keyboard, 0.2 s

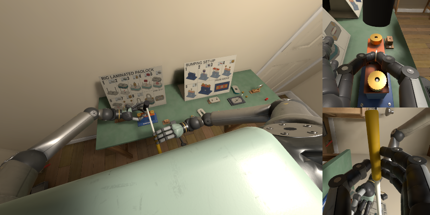R -22 574 156, -92 0 -39, 5 -99 -10, 12, tips 0 -16 145, 23 14 145, 0 13 146, -23 13 146. L -115 647 345, 92 33 20, 20 4 -98, 0, tips 0 7 143, 23 -77 146, 0 -6 145, -23 -78 145. Base. Head -16 58. Camera 1600, 0 85 52, 100 0 0

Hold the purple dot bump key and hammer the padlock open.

R> a3 r34 s8 i5 j1 x12
